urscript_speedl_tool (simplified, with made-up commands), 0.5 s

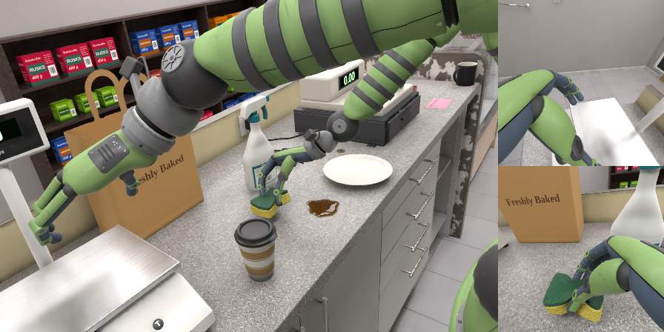R -3 502 825, -47 80 -38, -69 -6 72, 35, tips 14 16 146, 24 65 144, 6 68 145. L -253 257 443, -44 80 41, 68 -1 74, 106, tips 15 19 143, 23 -102 144, 6 -101 144. Camera 558, -6 44 90, 99 13 0

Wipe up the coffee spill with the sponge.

right: speedl(in_tool([-0.144, -0.055, -0.048, 0.00, 0.00, 0.00]), a=5)
right: rq_move(211)
right: set_thumb([0.000, 0.000, 0.000])
right: set_index([0.000, 0.000, 0.000])
right: set_middle([0.000, 0.000, 0.000])
left: speedl(in_tool([0.000, 0.001, -0.001, 0.00, 0.00, 0.00]), a=5)
left: rq_move(26)
left: set_thumb([0.000, 0.000, 0.000])
left: set_index([0.000, 0.000, 0.000])
left: set_middle([0.000, 0.000, 0.000])
